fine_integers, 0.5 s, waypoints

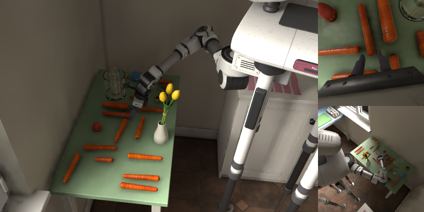R 694 43 40, 32 11 -94, 33 -94 0, 36. Base. Camera 60 1077 1161, 32 -68 -67, -89 -45 3
69371,4322,3998,-29940,-5105,-5309,3571,0,0,0

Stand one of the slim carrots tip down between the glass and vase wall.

69672,4430,1648,-29942,-5112,-5331,3571,-1,-1,0
